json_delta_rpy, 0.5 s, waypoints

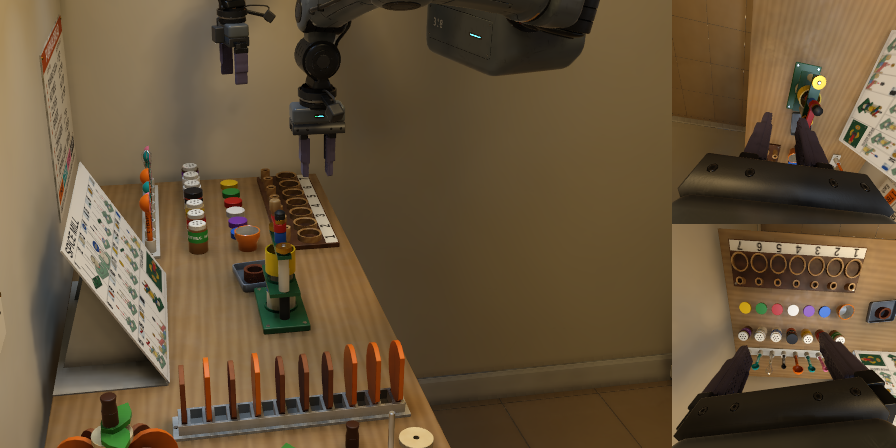R 361 -534 344, 0 0 -100, 0 100 0, 94. L 387 17 297, 0 0 -100, 97 -23 0, 34. Base. Camera 1014 1463 868, -38 -83 -40, -91 41 1

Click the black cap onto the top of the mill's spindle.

{"done": true}
